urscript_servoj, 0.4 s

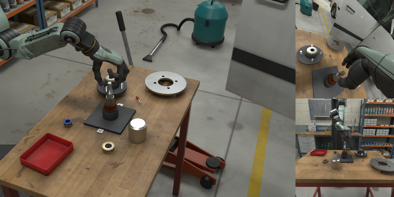R joints 30 22 97 28 -93 -42, 626 -191 182, 0 0 -100, 94 35 0, 46, tips 20 25 148, 31 89 150, 8 91 149, -13 49 79. Torso joints 729. Base. Camera 681 -1312 898, 7 81 -58, 100 -6 4
servoj([0.5216, 0.3837, 1.6887, 0.4816, -1.6206, -0.7366])
rq_move(152)
set_thumb([0.020, 0.025, 0.148])
set_index([0.031, 0.089, 0.150])
set_middle([0.008, 0.091, 0.149])
set_ring([-0.013, 0.049, 0.079])
set_torso([0.729])
set_base([0.000, 0.000, 0.0000])

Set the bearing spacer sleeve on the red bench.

servoj([0.5247, 0.3334, 1.5519, 0.4811, -1.4526, -0.8275])
rq_move(154)
set_thumb([0.020, 0.026, 0.149])
set_index([0.031, 0.087, 0.150])
set_middle([0.008, 0.088, 0.150])
set_ring([-0.014, 0.049, 0.080])
set_base([0.000, 0.000, -0.0002])
